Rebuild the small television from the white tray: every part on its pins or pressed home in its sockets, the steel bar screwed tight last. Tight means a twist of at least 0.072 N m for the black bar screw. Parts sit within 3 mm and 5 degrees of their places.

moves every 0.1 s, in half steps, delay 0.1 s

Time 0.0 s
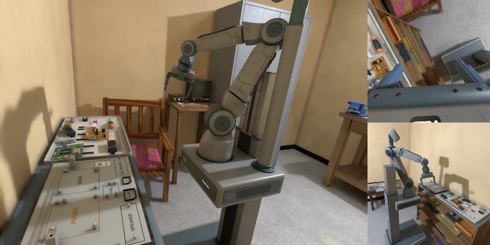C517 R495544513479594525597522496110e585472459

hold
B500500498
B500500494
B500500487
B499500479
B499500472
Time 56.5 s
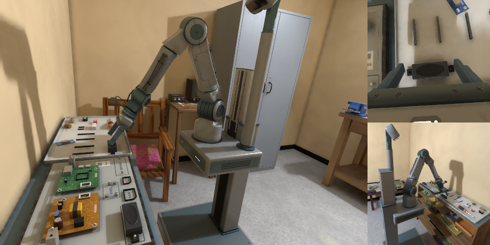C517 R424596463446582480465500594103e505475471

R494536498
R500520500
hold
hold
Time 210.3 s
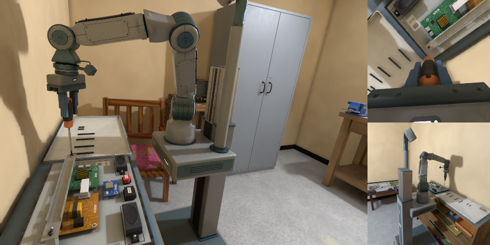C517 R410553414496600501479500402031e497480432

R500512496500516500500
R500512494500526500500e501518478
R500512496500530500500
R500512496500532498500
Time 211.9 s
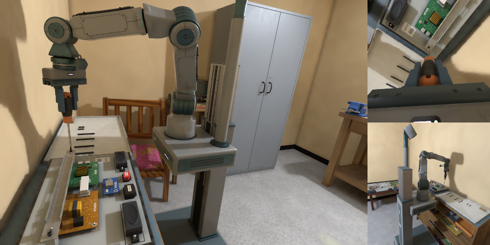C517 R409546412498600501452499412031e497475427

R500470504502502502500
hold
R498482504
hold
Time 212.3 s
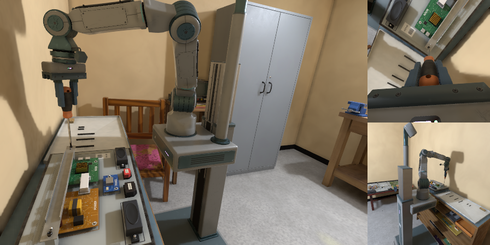C517 R410544412498600501452500412031e497474427

hold
R506486486502484504500
R513484466502466504500
R524494439502452500500
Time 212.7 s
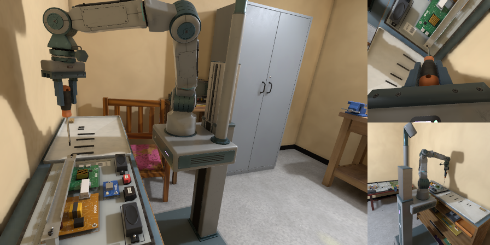C517 R411542409496600501462500407031e498473428

R528510425500446500500
R532508415500438500500e510506492
R536500411500430500500e506508490
R536498407500424500500e500506492
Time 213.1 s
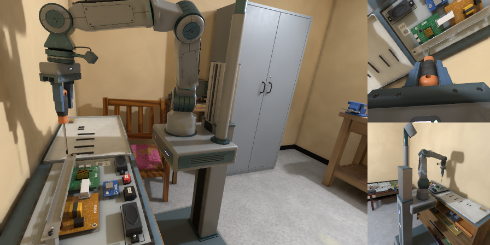C517 R417543392496600501507501400031e500474426

R534498407500420498500e494508492
R534496409500414498500e488510488
R534496409500410500500e486514486
R532496409500406500500e482518482
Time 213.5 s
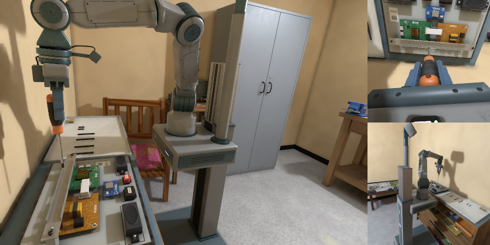C517 R424543374497600500557501418031e498475425

R530496407500402500500e475524479
R530496407498400498500e469530475
R530496407498400498500e467538471
R528496409500398500500e461546467
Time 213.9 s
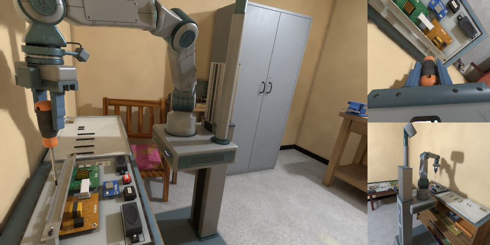C517 R432542352499600498599501486031e492483419

R524498413500396500500e455554463
R520506425500396498500e455558465
R514516442500398498500
R509526462500400498500
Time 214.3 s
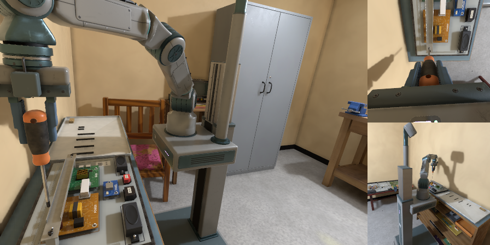C517 R436544336501600499581500558031e482495411

R503530480500402498500
R500518492500404498500
R498506496500408498500
R498500496500412498500
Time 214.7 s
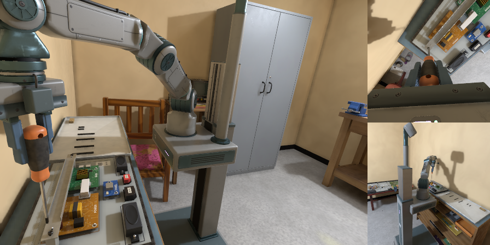C517 R437548333502600501525499597031e478500409

R500500496500416498500
R502498498500420500500
R502498498500426500500
R500498498500434500500
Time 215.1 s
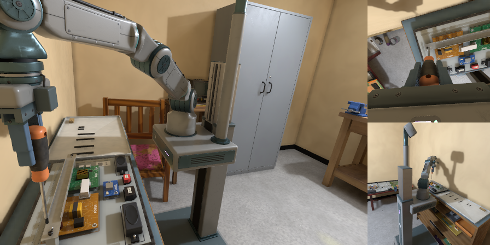C517 R437548332501600502467498594031e475502409

R500500498500440498500
R502500498500448498500
R502498498500458500500
R502498500500476500500
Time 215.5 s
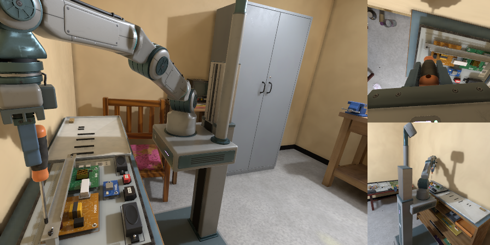C517 R437548332501600503433498575031e474504408

hold
hold
R500500500500500500500
hold
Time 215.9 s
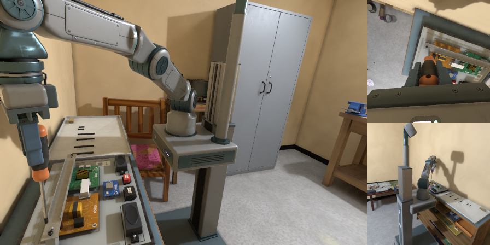C517 R437548332501600503431498572031e474504409

hold
R506506498e510502496
R510514496500498498500e514500496
R510516496e510498500
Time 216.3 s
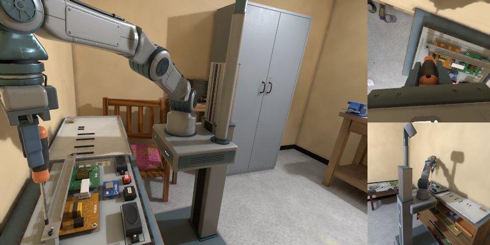C517 R438550331501600503430499572031e476504408

R502514500e506494502
R498512502e504496502
R500510500e504498502
R500508500
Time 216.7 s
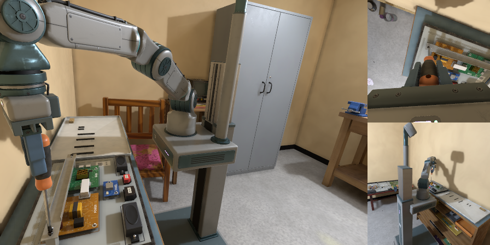C517 R439552331502600503430499571031e476503408

R500508502
R500510502
hold
hold
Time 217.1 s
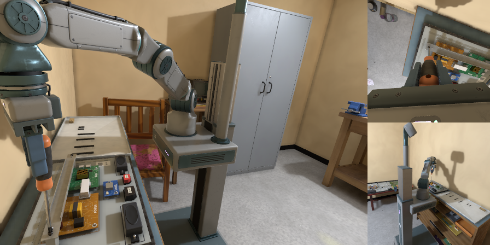C517 R439553331501600502430499571031e477503408

R498510502502544500500
R496512504502588500500
R496512506502606500500
R498512506502608500500
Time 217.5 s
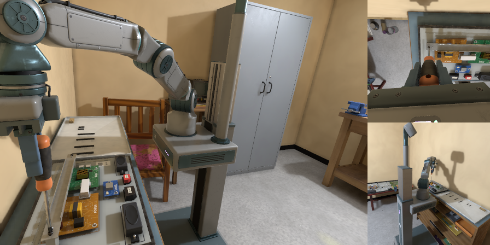C517 R438553332503600501463500593031e477502408

R500512506502608500500
R500512506502608500500e524492497
R502512504502610500500e526494495
R504512504504610500500e526496495
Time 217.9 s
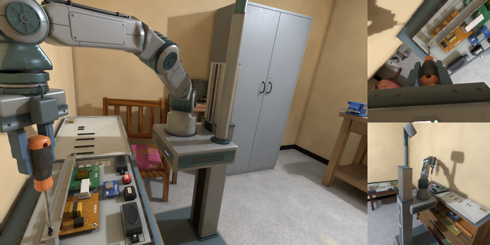C517 R438553333503600498540500592031e480498410

R504512504502608500500
R504514504502608500500
R506510502502608500500
R506510502502608500500
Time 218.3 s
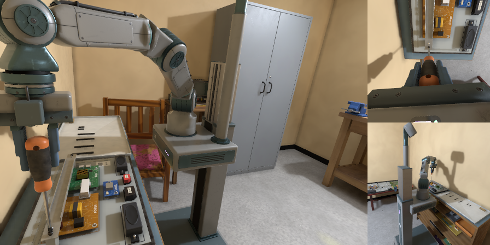C517 R439553334501600497596500527031e487496409

R506512500502608498500
R504510500502608498500e522514487
R504508498502608498500
R506504496502598500500
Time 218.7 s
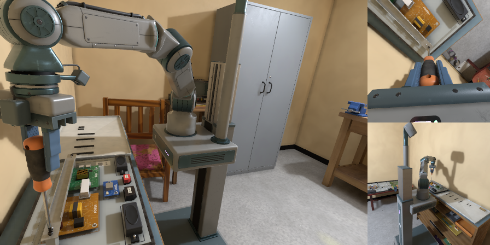C517 R440553334499600497587500452031e491497408

R504496498502546500500
R500488500500484500500
R498488502500432498500
R496490504500400498500
